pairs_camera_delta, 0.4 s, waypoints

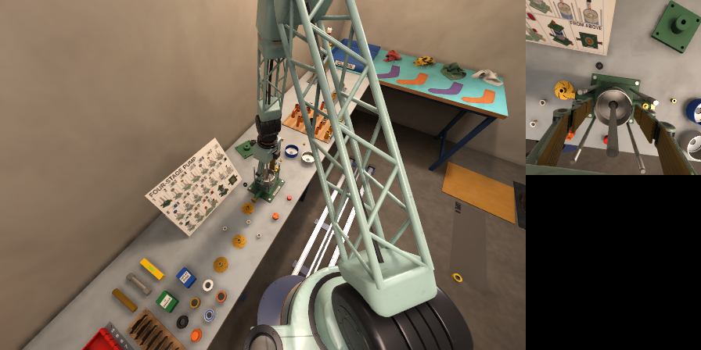R 20 -7 1031, 0 58 82, 55 -68 49, 103. Base. Head -2 55. Camera 1761, 0 -58 -82

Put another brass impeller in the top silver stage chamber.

position x=-3 y=-66 z=-105 | base forward=+0 left=+0 turn_left=+0.0
